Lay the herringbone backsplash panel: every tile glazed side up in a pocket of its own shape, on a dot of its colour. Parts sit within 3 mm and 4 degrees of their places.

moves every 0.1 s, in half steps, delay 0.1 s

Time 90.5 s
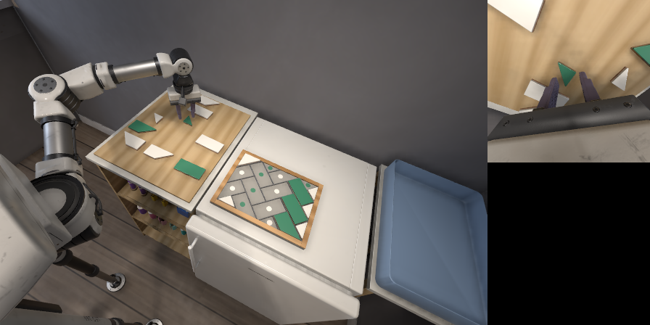C553 R465661420500600501406500465040e386613377

R500522500e499518504
R500522500
R500516500
R500510500
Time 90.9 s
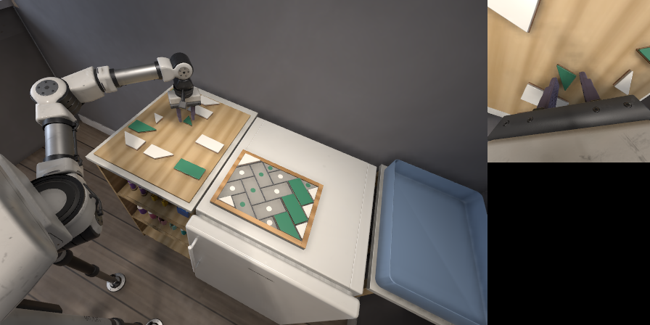C553 R464665420500600500406500465040e385617377

R500504500
hold
R500500500499500502479
hold
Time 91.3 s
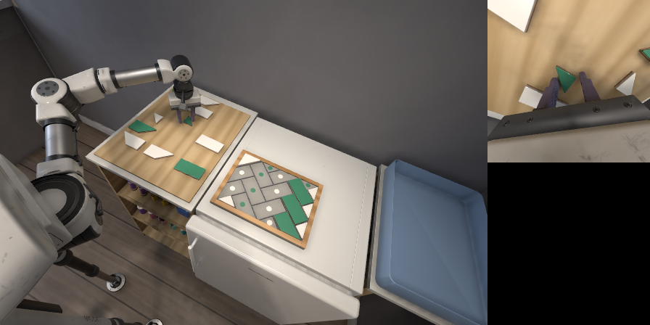C553 R464666420500600500406500465040e385617377

R500500500500500500500
hold
hold
hold
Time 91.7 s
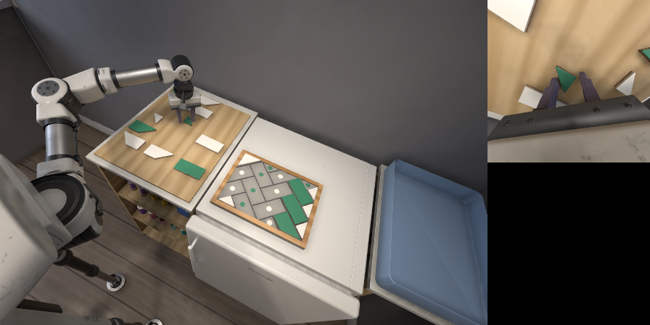C553 R464666420499600500406499465040e385617377

hold
hold
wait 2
R500486500
R502472501
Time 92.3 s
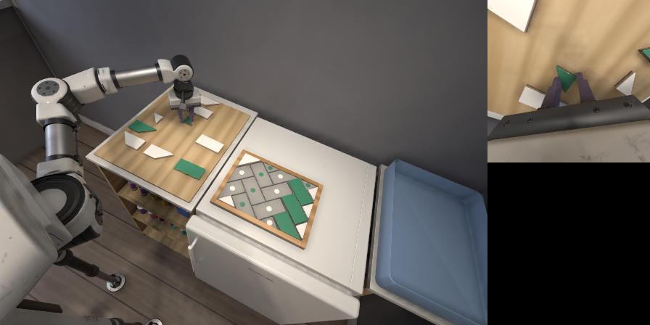C553 R464666420499600500406499465030e385617377

R506456496500498500500
R514448490500496500500
R540456479500492500500
R565470462500488500500
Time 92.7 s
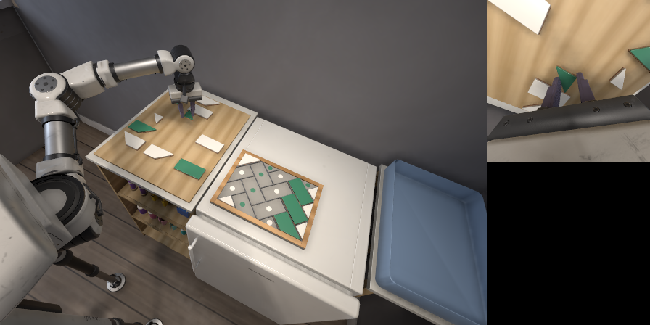C553 R467656418500600500407500463030e387612377

R590486448500484500500
R607496437500480500500
R614500434500478500500
R617500432498478499500
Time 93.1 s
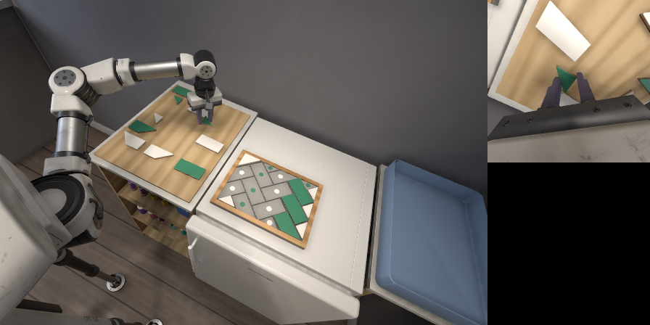C553 R487654407499600501413499451030e400607379

R616498434498478499500e597494508
R616500434500478500500e601498503
R615500432501478498500
R614500434501478498500
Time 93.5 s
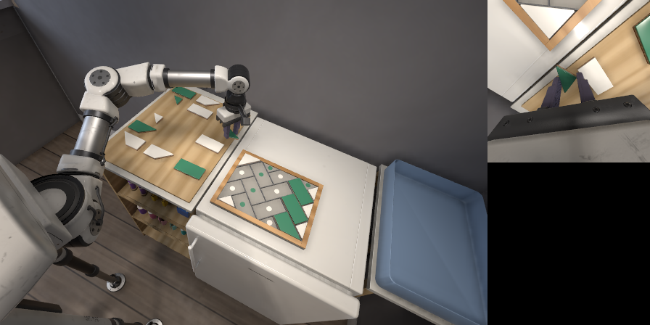C553 R513653392499600500423499437030e422605381

R616500434501478498500
R617500432500478500500
R617500432500478500500
R616504434501478498500
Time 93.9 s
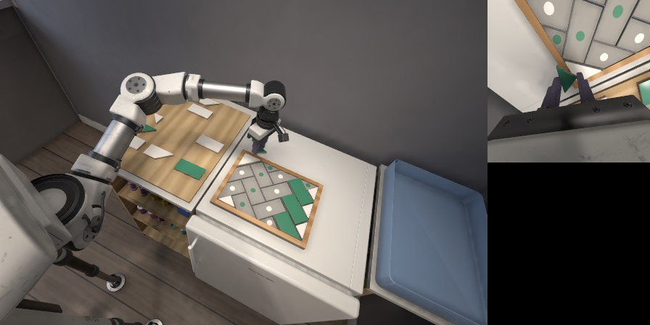C553 R539653377499600499435499424030e446604376

R616510434501478498500
R615516436501478498500
R613520437503480499500
R605524441503482499500
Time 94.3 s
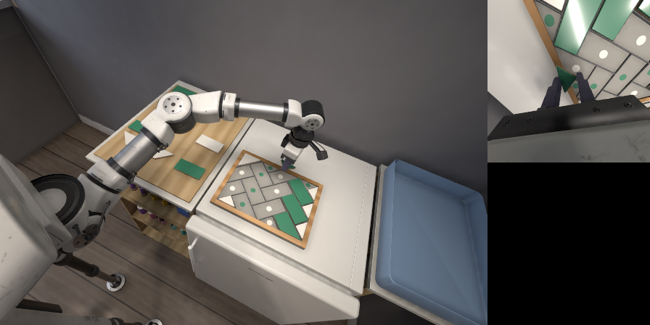C553 R564656363499600499448499415030e471607364

R586524453501484498500
R564520466501488498500
R539512480501492498500
R520506492
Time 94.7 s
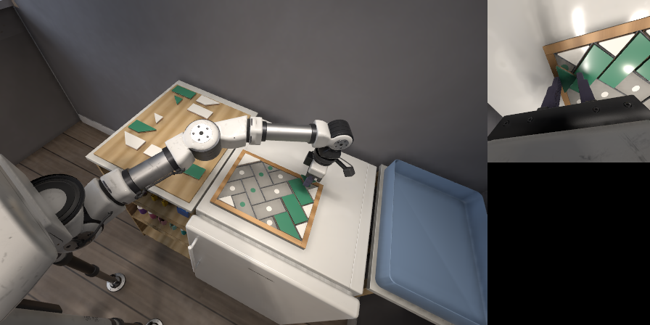C553 R581660352499600500458499409030e492613345

R506502500
hold
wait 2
R500500500
hold
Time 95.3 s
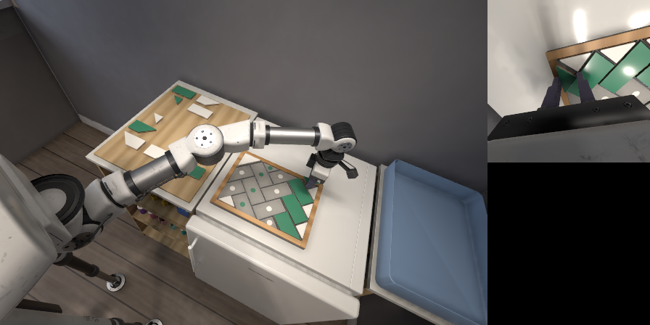C553 R582661352500600500458500409030e493614344

hold
R500506500
R500512500499500502500
R500514500
R500512500
R500508500
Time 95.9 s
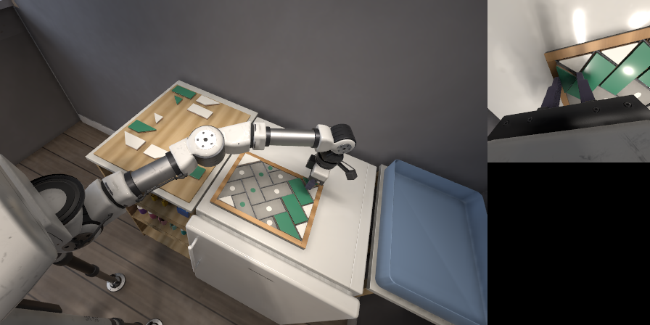C553 R582663352499600500458499409030e493615344

R500506500
R500506500
hold
R500502500
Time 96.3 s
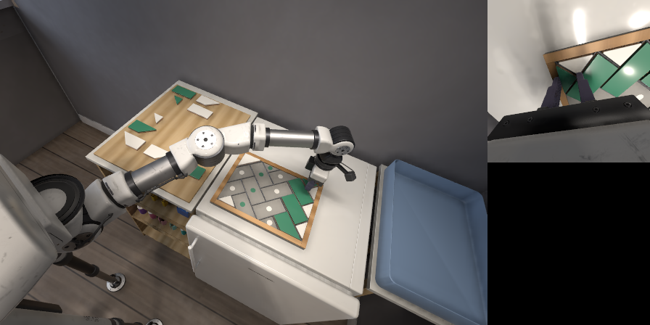C553 R582664352499600500458499409030e493616345

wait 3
R500500500500500500510
R500500500500500500507
hold
hold
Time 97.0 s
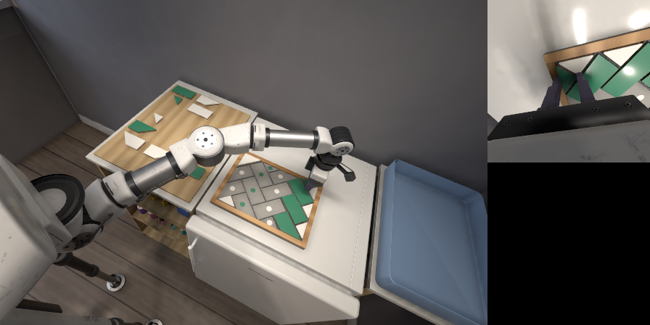C553 R582665352499600500458499409036e493616345

hold
hold
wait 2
R500488500
R498474499
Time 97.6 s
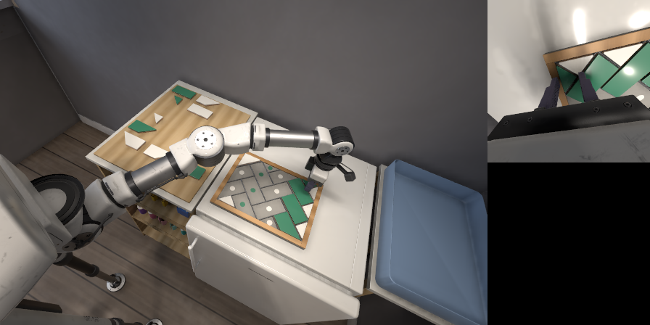C553 R582665352499600500458499409037e493616345

R493460502
R483454504500500500521
R455462511
R424474516
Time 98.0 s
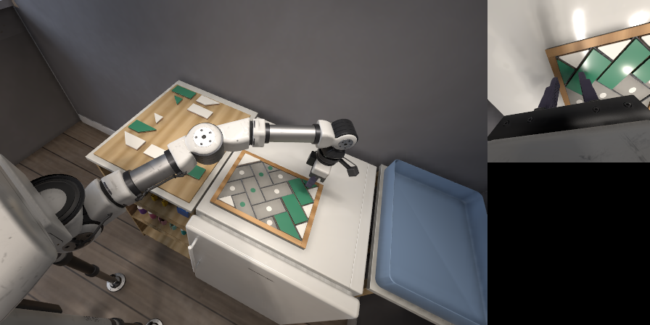C553 R581657353499600500458499409037e492612345

R395486523
R378494525
R369500526e371476582
R366500527e371482567
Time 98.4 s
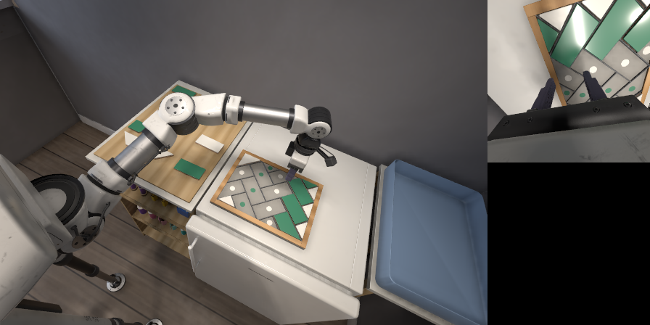C553 R560653357500600500458500409058e470604363

R366500527e372482553
R366500527e370484539
R366500527e370488528
R366500527e369494520
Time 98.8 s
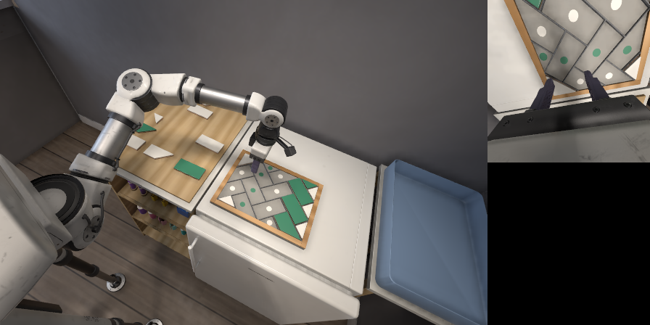C553 R531653363500600500458500409058e442600376

R368500528
R368500528499500502500
R368500528
R368500528e368514481
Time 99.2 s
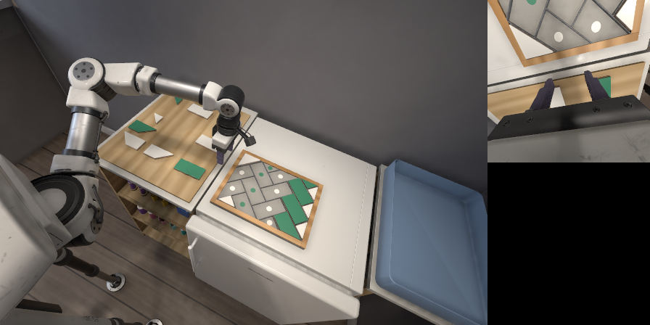C553 R503653369500600500458500409058e412598378

R368500528e369520473
R368502528e372522461
R368502528e375526451
R368504528e380532443
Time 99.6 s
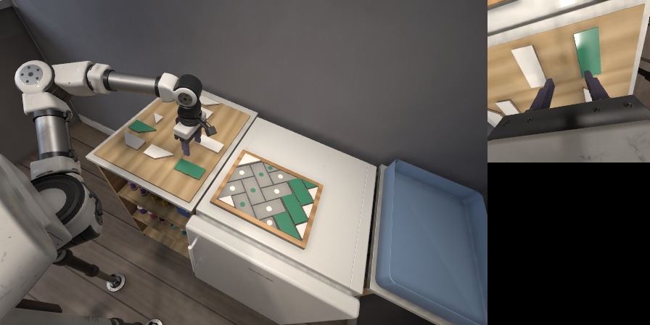C553 R470653376500600500458500409058e377604369

R368508528e388536435
R370514528e396542429
R373520527e408546427
R382522524e421538426
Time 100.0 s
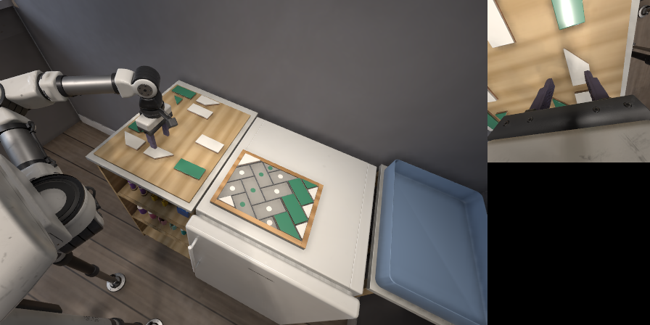C553 R445655381499600500459500409058e359610358

R402520521e440508426
R428518516e461490439
R455512511
R478506507
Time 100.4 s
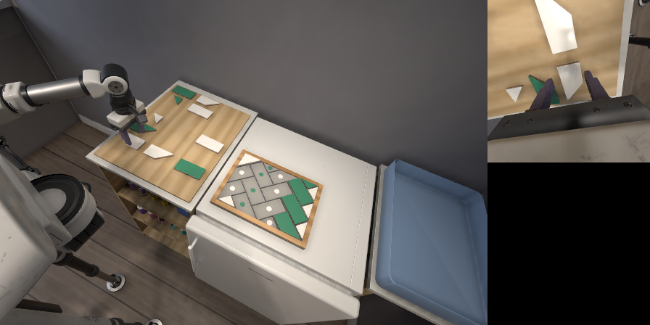C553 R423660386499600500458499409058e345614341

hold
R498500499
hold
hold
hold
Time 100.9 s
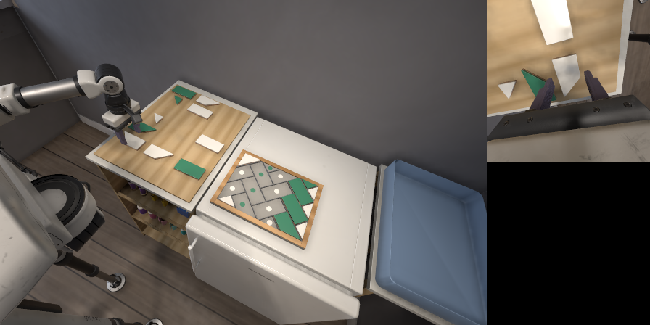C553 R421660386499600500458499409058e344614340

R500510500
R500520500501500498500
R500524500
R500522500
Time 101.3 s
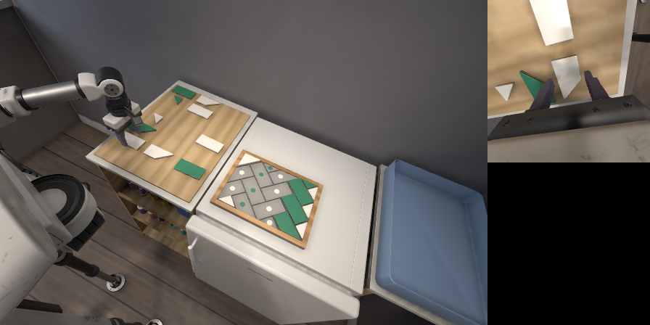C553 R421663386500600500458500409058e344615340

R500516500
R500510500
hold
R500502500
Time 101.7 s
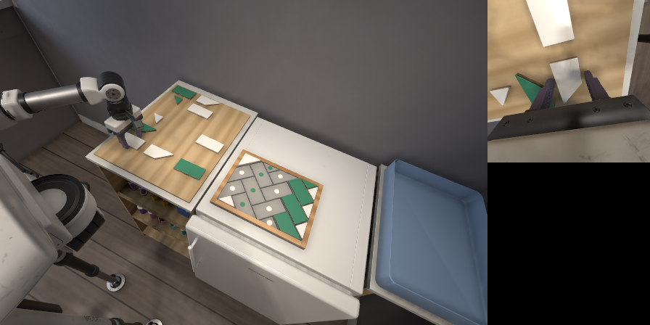C553 R421666386500600500458500409058e344617340

R500500500500500500479
hold
R499500502
hold
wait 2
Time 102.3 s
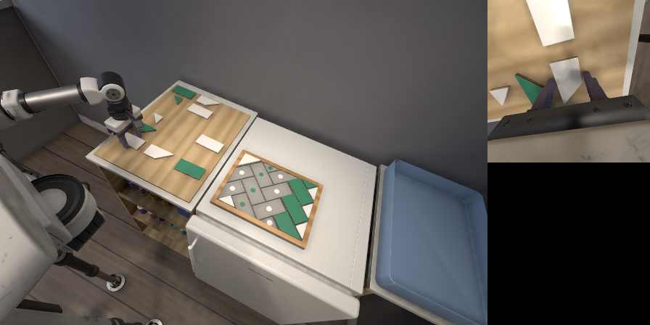C553 R421666386500600500459500409048e344617340

hold
hold
R500486500
R503472499500502500500
R507456498500504500500
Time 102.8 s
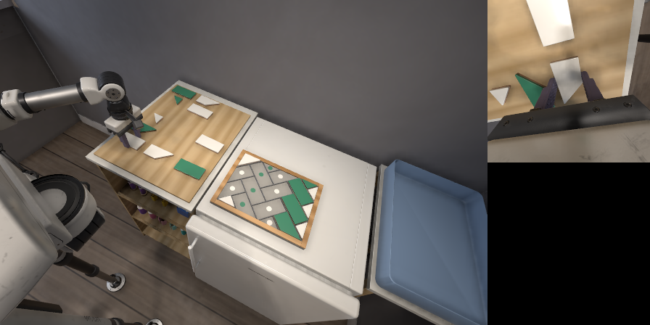C553 R421664386500600500458500409047e344615340

R516448497500508500500
R541456492500520500500
R569470487500534500500
R594484482499546502500
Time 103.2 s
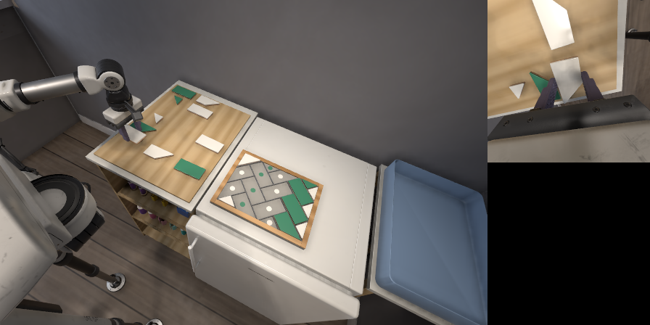C553 R425655385500600500451500413047e347611343

R611494477500556500500
R620500476500560500500e582502588
R622500477500560500500
R622500477499560497500
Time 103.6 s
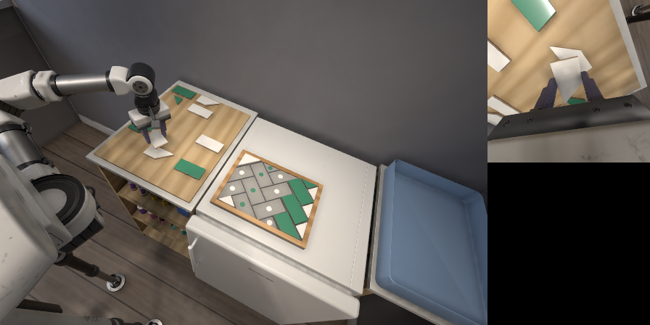C553 R449653381499600501421499439047e362609360

R622500477499560497500
R621500479501560498500
R622500477500560500500
R622500477500560500500
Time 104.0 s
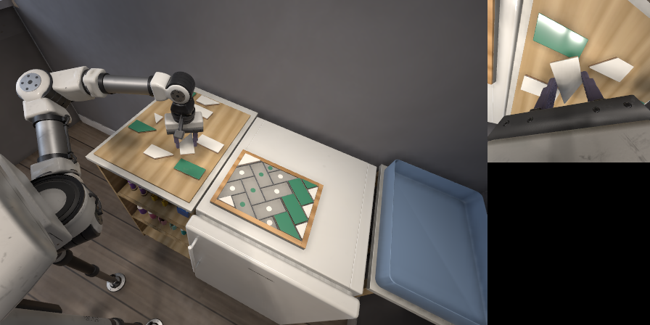C553 R475653376499600500402499480047e386608375

R621500479501560498500
R621500479501560498500e622514522
R622500477501560498500e626516513
R624502478501560498500
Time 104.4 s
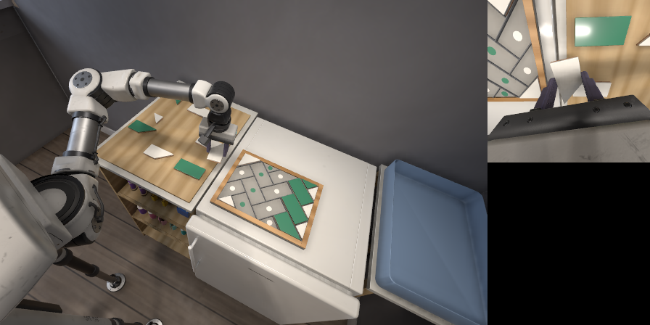C553 R502653371499600500403499526047e414609382

R623504480501560498500
R623510480501558498500
R621516479501558498500
R618520480501558498500
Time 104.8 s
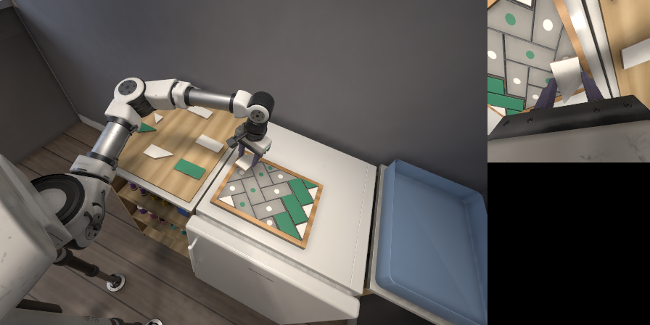C553 R529655366499600500424499566047e442612380

R611524482501554498500
R590524487501544498500
R567518491501534498500
R539510498501520498500
